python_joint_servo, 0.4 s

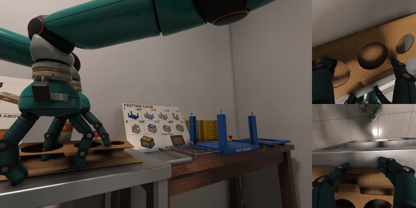R joints 147 -3 -83 59 107 -88 -42, 370 260 22, 5 -4 -100, -69 72 -7, 66, tips 0 -42 146, 12 41 147, -12 42 147. L joints 139 101 -102 113 -69 74 -33, 488 317 32, 8 -19 -98, 34 -92 20, 126, tips 0 74 145, 12 -74 147, -12 -74 147. Torso joints 285. Base. Head 15 -8. Camera 166 20 93, 96 25 14, 25 -97 0
right.servo_j([2.559, -0.054, -1.456, 1.036, 1.874, -1.531, -0.725])
right.gripper.move(0.066)
right.move_thumb(0.000, -0.042, 0.146)
right.move_index(0.012, 0.041, 0.147)
right.move_middle(-0.012, 0.042, 0.147)
left.servo_j([2.427, 1.762, -1.782, 1.967, -1.211, 1.293, -0.570])
left.gripper.move(0.126)
left.move_thumb(0.000, 0.074, 0.145)
left.move_index(0.012, -0.074, 0.147)
left.move_middle(-0.012, -0.074, 0.147)
torso.move(0.285)
base.move(0.000, 0.000, 0.000)
head.move(0.257, -0.137)

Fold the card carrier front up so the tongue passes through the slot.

right.servo_j([2.571, 0.005, -1.468, 1.179, 1.804, -1.439, -0.611])
right.move_middle(-0.012, 0.040, 0.147)
left.servo_j([2.394, 1.790, -1.801, 1.972, -1.194, 1.223, -0.614])
left.move_thumb(0.000, 0.075, 0.145)
left.move_index(0.012, -0.073, 0.147)
left.move_middle(-0.012, -0.069, 0.149)
